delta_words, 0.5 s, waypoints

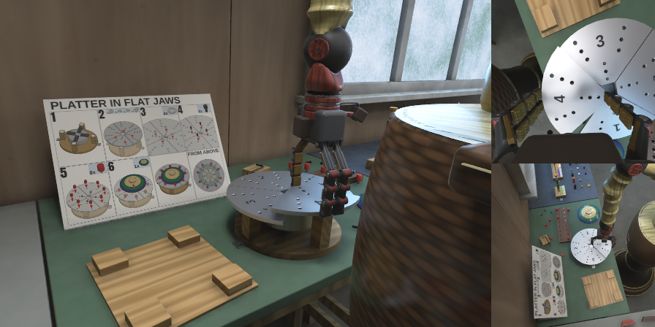R 140 268 600, 0 100 -1, -34 1 94, 123. Camera 1202, 1 32 95, 100 -3 0

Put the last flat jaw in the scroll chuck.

R right 10 down 6 away 9 ccw 13 close 9
